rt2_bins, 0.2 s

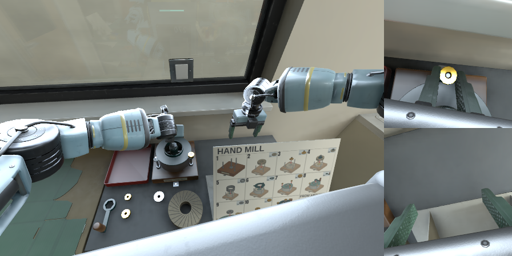R 486 -320 962, -2 -1 -100, -12 -99 1, 97. L 594 -30 919, 59 -13 -80, -22 -98 0, 23. Base. Head -12 45. Camera 108 -17 1434, 69 -15 -71, -21 -98 0

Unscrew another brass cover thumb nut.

0 128 128 128 128 128 128 31 128 127 128 128 127 195 224 128 128 128 128 128
